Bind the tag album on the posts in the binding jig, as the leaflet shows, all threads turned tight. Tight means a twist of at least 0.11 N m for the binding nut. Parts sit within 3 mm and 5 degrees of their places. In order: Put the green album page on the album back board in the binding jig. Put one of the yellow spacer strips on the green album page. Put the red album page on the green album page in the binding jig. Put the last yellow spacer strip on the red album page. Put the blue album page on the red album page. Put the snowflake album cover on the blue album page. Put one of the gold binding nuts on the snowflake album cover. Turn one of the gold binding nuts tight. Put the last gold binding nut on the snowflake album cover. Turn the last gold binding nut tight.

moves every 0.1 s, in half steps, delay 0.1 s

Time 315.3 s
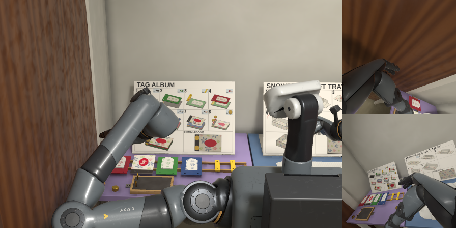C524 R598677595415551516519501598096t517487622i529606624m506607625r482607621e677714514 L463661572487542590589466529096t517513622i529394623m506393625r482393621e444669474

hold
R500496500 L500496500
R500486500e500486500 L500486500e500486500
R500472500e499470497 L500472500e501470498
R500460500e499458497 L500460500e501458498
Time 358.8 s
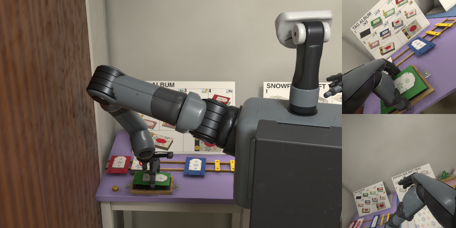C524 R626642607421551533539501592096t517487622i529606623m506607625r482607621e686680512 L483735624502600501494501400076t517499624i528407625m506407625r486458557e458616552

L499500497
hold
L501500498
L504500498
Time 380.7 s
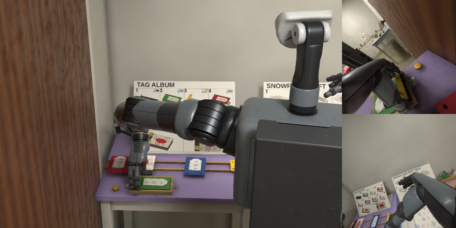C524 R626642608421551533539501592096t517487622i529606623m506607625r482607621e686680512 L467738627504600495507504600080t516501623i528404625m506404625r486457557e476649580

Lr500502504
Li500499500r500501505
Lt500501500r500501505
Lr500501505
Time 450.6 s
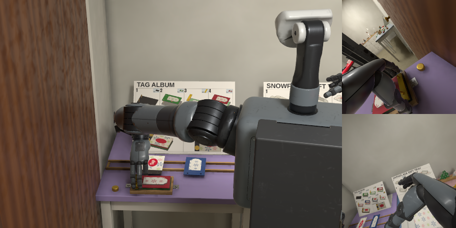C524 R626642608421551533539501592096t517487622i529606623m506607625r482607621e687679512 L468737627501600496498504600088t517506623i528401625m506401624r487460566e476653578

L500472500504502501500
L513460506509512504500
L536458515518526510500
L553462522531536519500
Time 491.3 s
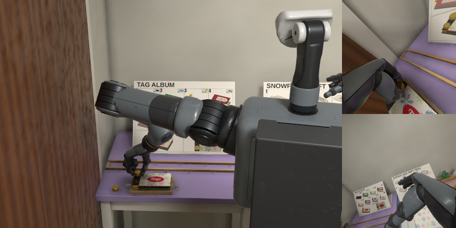C524 R626642607420551533539501592096t517487622i529606623m506607625r482607621e686679512 L468734633499600498583500444016t516470623i525439625m506437624r486457556e458626559

L501502498501586498500
L499502497501560498500
L498500499501532498500
hold
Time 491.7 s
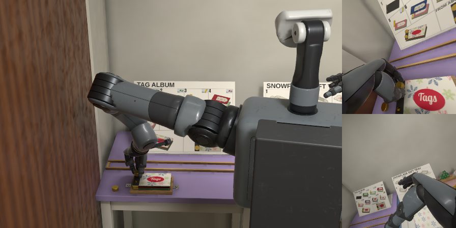C524 R626642607420551533539501592096t517487622i529606623m506607625r482607621e687679512 L469734633499600499538499408016t516470623i525438625m506437624r486457556e457621554

hold
L498494499499484497500t501493498i500504499m500505499
L498488499499464497500t500497500i500501500m500502500
L498490499500440500500t500501500i500499500m500499500
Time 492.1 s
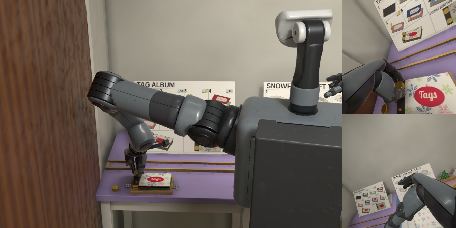C524 R626642608421551533539501592096t517487622i529606623m506607625r482607621e687679512 L469734632500600499544499410017t516470623i525438625m506436625r486457556e457621554

L502494501499418502500t500501500i500499500
L501498503499398502500t500501500i500498500m500498500
L501500503500386500500t500502500i500498500m500498500
L501500503500384500500t500505500i501494500m500496499r500501502
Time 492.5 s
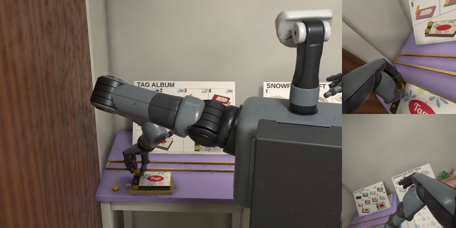C524 R626642607421551533539501592096t517487622i529606623m506607625r482607621e687679512 L468732633500600499589499455021t516472623i525436625m506434625r486457556e460630561

L502500501499388502500i501493499r500501505
L502500501499408502500t501503500i501495499m500497500r500501505
L502498501499434502500r500501505
L500498500499464502500i500501500r500501505
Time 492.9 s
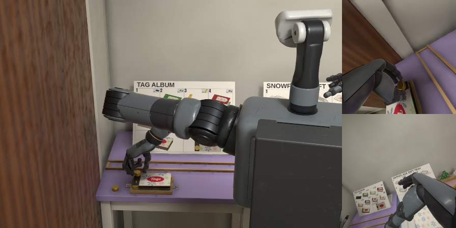C524 R626642608421551533539501592096t517487622i529606623m506607625r482607621e687679512 L468732633499600499596501528031t516476623i526429624m506430624r487458561e465640570

L500500500r500501505
hold
hold
L499500502502476501500
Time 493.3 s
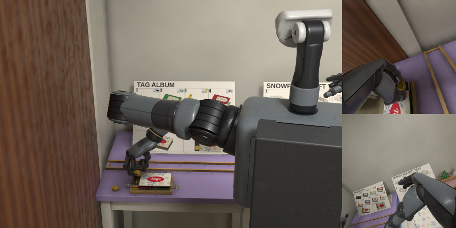C524 R626642607421551533539501592096t517487622i529606623m506607625r482607621e687679512 L468732633499600499593502537030t517477623i526430624m506430625r487459566e466641571

L499500504502448501500
L499500504502424501500
L498500503503406499500
L497500501503398499500
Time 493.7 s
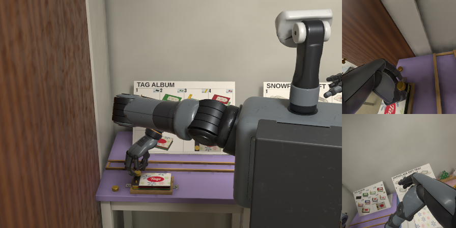C524 R626642608421551533539501592096t517487622i529606623m506607625r482607621e687679512 L468732634498600500569502573030t517477623i526430624m506430625r487459566e472647576

L497500498501396498500
L498500496501398498500
L498500496502402501500
L498502496502420501500
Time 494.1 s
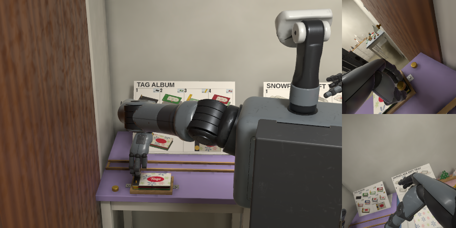C524 R626642608421551533539501592096t517487622i529606623m506607625r482607621e687679512 L468732633498600500498500600030t517477623i526430624m506430625r487459566e478654580

L497504498502444501500
L498502499503470499500
L500500500501490498500
hold
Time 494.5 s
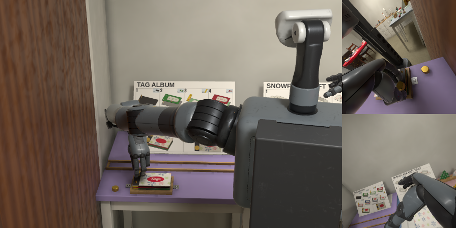C524 R626642607421551533539501592096t517487622i529606623m506607625r482607621e687679512 L467733633497600500463499593030t517477623i526430624m506430625r487459566e478655580

hold
L500500500500504500500t500498500i500502500m500503500
L500500500500508500500t500492500i499507500m500509500
L500500500500518500500t500489500i499511500m500511500
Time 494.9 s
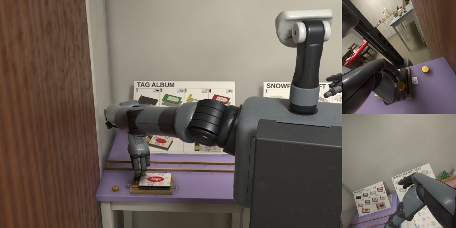C524 R626642608421551533539501592096t517487622i529606623m506607625r482607621e687679512 L467733633498600500464500593028t517476623i526431624m506431625r487459566e479655580

L502500501499530502500t500498500i500501500m500501499
L502500501499552502500t500496498i500500499m500500498r500500498
L503500502500576500500t501491497i500501498m500502497r500500497
L502500501497594501500
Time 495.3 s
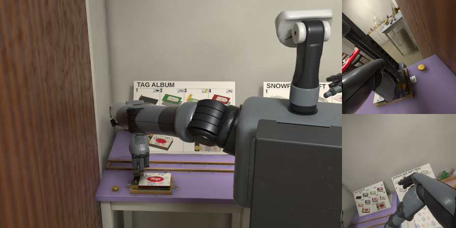C524 R626642608421551533539501592096t517487622i529606623m506607625r482607621e687679512 L467733633497600500494500600020t517471623i525435624m506435624r487459565e477653580

L502500501497604501500t500492498i500505499m500505499r500500497
L502500501497608501500i500506499r500500497
L503500499497610501500
L503500499498610499500r500500497
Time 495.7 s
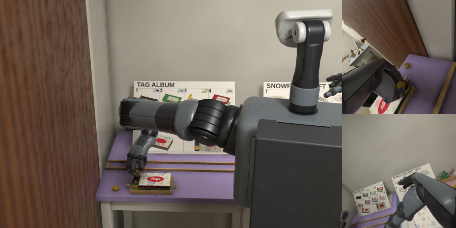C524 R626642607420551533539501592096t517487622i529606623m506607625r482607621e687679512 L468733634498600500566502575018t517469623i525435624m506436624r487459562e470645576

L503500499498610499500
L503500499498608499500
L503500499498608499500t501492498r500499497
L501500498499610497500
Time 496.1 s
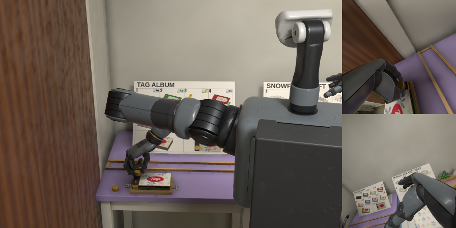C524 R626642607420551533539501592096t517487622i529606623m506607625r482607621e686679512 L468733633499600499600501502018t517470623i525435624m506436624r487459559e462634566

L501500498499610497500
L502500497501610498500
L502500497501606498500
L499500497499586497500
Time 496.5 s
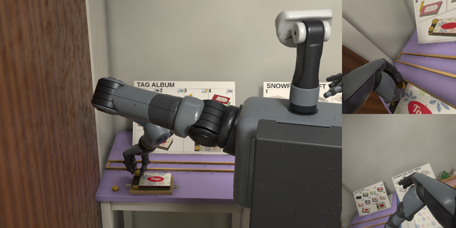C524 R626642607420551533539501592096t517487622i529606623m506607625r482607621e686679512 L469733633500600499569499428018t517470623i525435624m506436624r487458557e458623555

L498500499501560498500
L500500500501532498500
hold
hold
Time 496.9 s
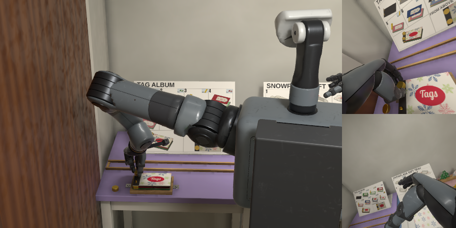C524 R626642608420551533539501592096t517487622i529606623m506607625r482607621e687679512 L469733632500600498536499407018t517470623i525435624m506436624r487458557e457620553

hold
L500498500500484500500t500496499i500503499m500502499
L502496501500466500500t500499500i500500501m500501500
L501496503500442500500t500501500i500499500m500499500
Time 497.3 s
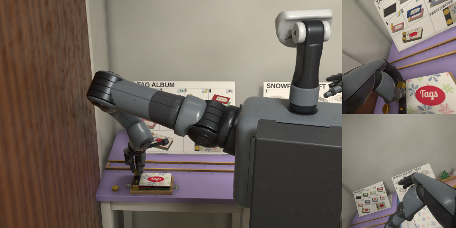C524 R626642607421551533539501592096t517487622i529606623m506607625r482607621e687679512 L469733632500600498544498410018t517470623i525435624m506436624r487458557e457621554

L502496504500422500500t501502500i500498500m500498500
L502496504499404502500t501502500i500498500m500497500
L501498503501394503500t500502500i500497500m500497500
L501498503501390503500t500502500e525556556
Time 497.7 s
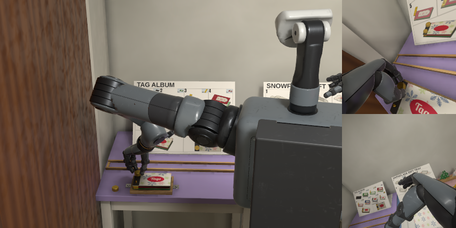C524 R626642607421551533539501592096t517487622i529606623m506607625r482607621e687679512 L469732633500600499587499452023t517472623i525433625m506433624r487458557e459629561

L501498503499388502500t500503500m500498500r500501504
L501498503499388502500i500499500r500501505
L499500502499388502500i500499500m500499500r500501505
L499500502502390501500t500502501m500499500r500500506
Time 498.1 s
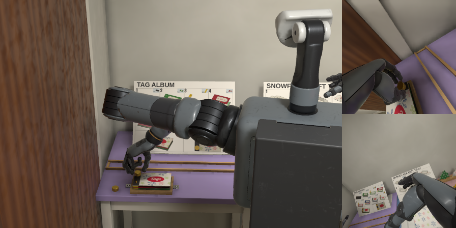C524 R626642608421551533539501592096t517487622i529606623m506607625r482607621e687679512 L468732634499600500595501532028t517475623i526431625m506431624r487459561e467641572

L498500499502390501500r500500505
L498500499502390501500
L498500499500392500500
L498502496503390499500
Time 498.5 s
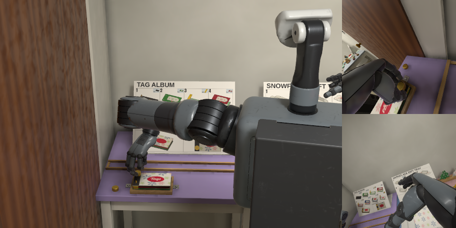C524 R626642608421551533539501592096t517487622i529606623m506607625r482607621e687679512 L468732634498600500541501591030t517477624i526430625m506430624r487459566e475650579

L498502496503394499500
L495502497503414499500
L495502497502440501500
L497502498502468501500
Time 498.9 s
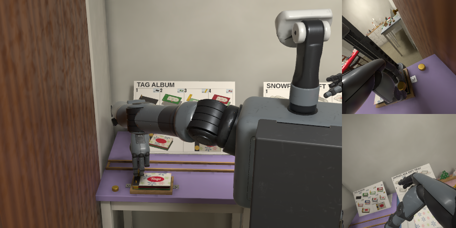C524 R626642608421551533539501592096t517487622i529606623m506607625r482607621e687679512 L467732633497600500471500596030t517477624i526430625m506430624r487459566e478655580

hold
hold
L500500500500504500500t500496500i500503500m500502500
L500500500500508500500t500490500i499508500m500508500
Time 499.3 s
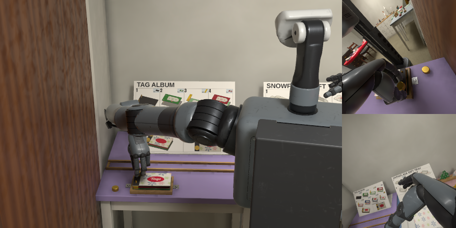C524 R626642608420551533539501592096t517487622i529606623m506607625r482607621e687679512 L467733633497600500463499593030t517477624i526430625m506430624r487459566e478655580

L502500501498518499500t500496499i500504500m500503500
L502500501498530499500t500494498i500502499m500503499
L502500504500552500500t501492497i500503498m500503498r500500497
L502500504500574500500t501488497i500505498m500505498
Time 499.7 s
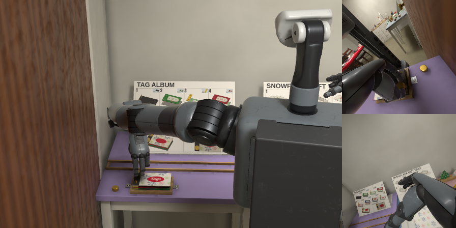C524 R626642608421551533539501592096t517487622i529606623m506607625r482607621e687679512 L467733633498600500480500598020t517471623i525435624m506434624r487459566e478654580

L502500501497594501500t500490498
L503500499497604501500r500500497
L503500499497608501500
L503500499497610501500r500500497
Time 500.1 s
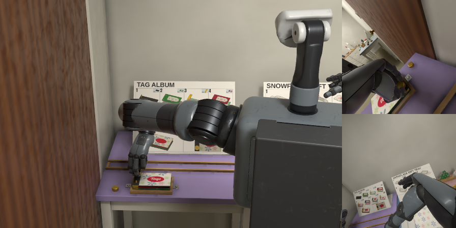C524 R626642608420551533539501592096t517487622i529606623m506607625r482607621e687679512 L468733634498600500550501587018t517469623i525435624m506435624r487459562e472647577

L503500499497610501500r500500497
L503502499498610499500
L501502498498610499500r500499497
L501500498498610499500
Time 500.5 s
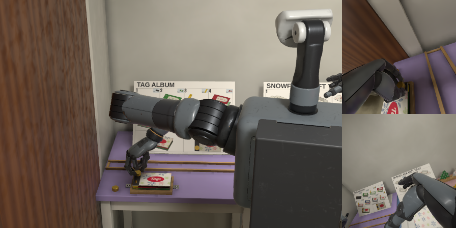C524 R626642607420551533539501592096t517487622i529606623m506607625r482607621e687679512 L468733634499600499598501522017t517469623i525435624m506434624r487459559e464637569

L499502497498608499500
L499502497499608497500r500499499
L499502497499610497500
L498502496501606498500
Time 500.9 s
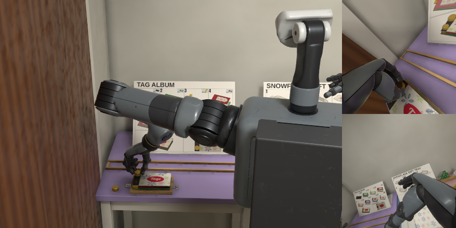C524 R626642607420551533539501592096t517487622i529606623m506607625r482607621e686679512 L469733633499600498582499443017t517469623i525435624m506435624r487458557e458625558

L498502496501586498500
L497502498501560498500
L497502501502530497500
hold
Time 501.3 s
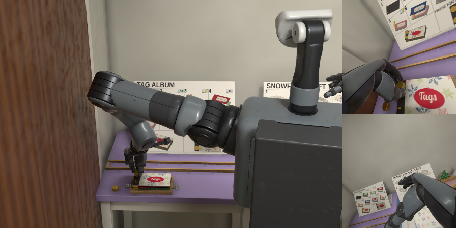C524 R626642607420551533539501592096t517487622i529606623m506607625r482607621e687679512 L469733632499600499538499407017t517469623i525435624m506434624r486457557e457620553

hold
L499500502500498500500
hold
L499502502500498500500t501494499i500503500m500504499
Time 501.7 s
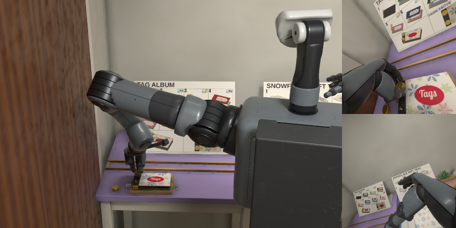C524 R626642607420551533539501592096t517487622i529606623m506607625r482607621e687679512 L469733632500600499537499407017t517469623i525435624m506434624r486457557e457620553

L499500502498486499500t500498500i500501500m500501500
L499498502498468499500t500501500i500499500m500499500
L501498503500442500500i500499500m500498500
L502496504499422502500t500502500i500498500m500498500
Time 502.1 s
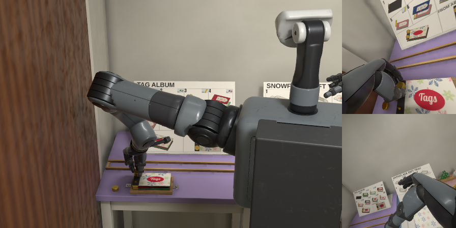C524 R626642607421551533539501592096t517487622i529606623m506607625r482607621e687679512 L469733632501600498558498418021t516471623i525434624m506433624r486457557e457622555

L502496504501404503500t500502500i500497500m500497500
L499498504501394503500t500502500
L501498506501390503500t500504500m500499500r500501503
L501498503499388502500r500501505e533556559
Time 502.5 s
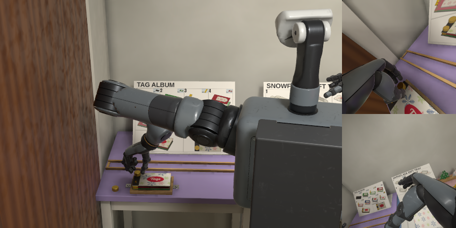C524 R626642607421551533539501592096t517487622i529606623m506607625r482607621e687679512 L468732634500600500598500480026t516473623i526431624m506431624r487458557e461632564

L502498501499388502500t501503500i500499500r500501505
L502498501500390500500m500499500r500501506
L500500500502390501500r500501505
L497500501502388501500t500501500r500501504
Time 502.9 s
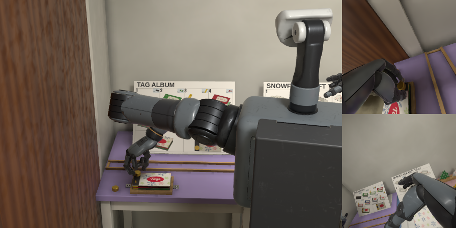C524 R626642608421551533539501592096t517487622i529606623m506607625r482607621e687679511 L468732634499600500580501560029t517476623i526431624m506430624r487459564e469643574

L498502499500390500500
L498502499500392500500r500500501
L498502499503392499500
L497500498504396501500
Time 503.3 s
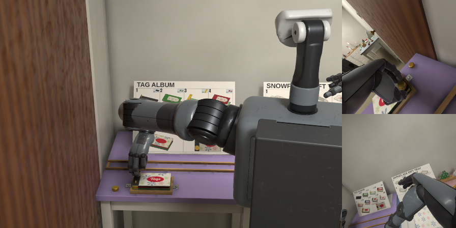C524 R626642608421551533539501592096t517487622i529606623m506607625r482607621e687679511 L468732634498600500510501599030t517476623i526430624m506430624r487460566e477652580

L496502495502416501500
L496502495500440500500
L497502498502468501500
hold
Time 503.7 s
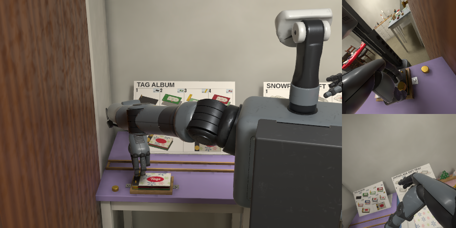C524 R626642607421551533539501592096t517487622i529606623m506607625r482607621e686679512 L467732633497600499463499593030t517476623i526430624m506430624r487460566e478655580

L502500501500500500500
L500500500
hold
Lt500498500i500501500m500502500
